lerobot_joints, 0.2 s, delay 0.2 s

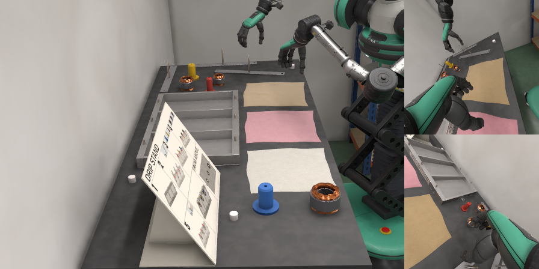R joints 15 147 -40 121 -9 16 139, 398 -461 188, 0 0 -100, 100 0 0, 62, tips 15 10 125, 21 86 126, 4 89 125, -12 90 122, -28 92 108. L joints 69 15 -55 106 74 -84 -9, 395 -107 181, 0 0 -100, -5 100 0, 70, tips 15 -5 125, 21 -90 126, 4 -89 125, -12 -90 121, -28 -92 108. Torso joints 241. Base. Camera 1339 1437 845, -29 -84 -46, -93 37 -7
{"right_j1.pos": 14.8, "right_j2.pos": 147.3, "right_j3.pos": -39.8, "right_j4.pos": 121.3, "right_j5.pos": -9.4, "right_j6.pos": 16.0, "right_j7.pos": 139.5, "right_grip.pos": 65, "right_thumb_x.pos": 15.1, "right_thumb_y.pos": 10.2, "right_thumb_z.pos": 124.8, "right_index_x.pos": 20.9, "right_index_y.pos": 86.5, "right_index_z.pos": 125.7, "right_middle_x.pos": 4.2, "right_middle_y.pos": 88.9, "right_middle_z.pos": 125.3, "right_ring_x.pos": -12.2, "right_ring_y.pos": 90.1, "right_ring_z.pos": 121.5, "right_little_x.pos": -28.0, "right_little_y.pos": 91.6, "right_little_z.pos": 108.4, "left_j1.pos": 69.2, "left_j2.pos": 14.8, "left_j3.pos": -55.4, "left_j4.pos": 105.8, "left_j5.pos": 73.9, "left_j6.pos": -84.1, "left_j7.pos": -9.1, "left_grip.pos": 73, "left_thumb_x.pos": 15.0, "left_thumb_y.pos": -4.8, "left_thumb_z.pos": 125.0, "left_index_x.pos": 20.8, "left_index_y.pos": -90.1, "left_index_z.pos": 125.8, "left_middle_x.pos": 4.2, "left_middle_y.pos": -89.5, "left_middle_z.pos": 125.4, "left_ring_x.pos": -12.3, "left_ring_y.pos": -89.9, "left_ring_z.pos": 121.4, "left_little_x.pos": -27.7, "left_little_y.pos": -91.8, "left_little_z.pos": 108.3, "t1.pos": 241.2, "forward.pos": 0.0, "left.pos": 0.0, "turn_left.pos": 0.0}

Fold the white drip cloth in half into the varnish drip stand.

{"right_j1.pos": 16.5, "right_j2.pos": 147.3, "right_j3.pos": -38.8, "right_j4.pos": 121.1, "right_j5.pos": -15.3, "right_j6.pos": 17.8, "right_j7.pos": 145.7, "right_grip.pos": 71, "right_thumb_x.pos": 15.0, "right_thumb_y.pos": 4.0, "right_thumb_z.pos": 124.8, "right_index_x.pos": 20.9, "right_index_y.pos": 87.9, "right_index_z.pos": 125.9, "right_middle_x.pos": 4.2, "right_middle_y.pos": 86.9, "right_middle_z.pos": 125.3, "right_ring_x.pos": -12.2, "right_ring_y.pos": 87.0, "right_ring_z.pos": 121.5, "right_little_x.pos": -27.0, "right_little_y.pos": 89.6, "right_little_z.pos": 109.4, "left_j1.pos": 70.0, "left_j2.pos": 12.2, "left_j3.pos": -55.2, "left_j4.pos": 102.0, "left_j5.pos": 82.1, "left_j6.pos": -87.0, "left_j7.pos": -23.4, "left_grip.pos": 62, "left_thumb_x.pos": 14.9, "left_thumb_y.pos": -7.0, "left_thumb_z.pos": 124.7, "left_index_x.pos": 20.8, "left_index_y.pos": -87.4, "left_index_z.pos": 125.7, "left_middle_x.pos": 4.2, "left_middle_y.pos": -87.1, "left_middle_z.pos": 125.4, "left_ring_x.pos": -12.2, "left_ring_y.pos": -86.9, "left_ring_z.pos": 121.4, "left_little_x.pos": -27.7, "left_little_y.pos": -88.8, "left_little_z.pos": 108.7, "t1.pos": 241.9, "forward.pos": 0.0, "left.pos": 0.0, "turn_left.pos": 0.0}
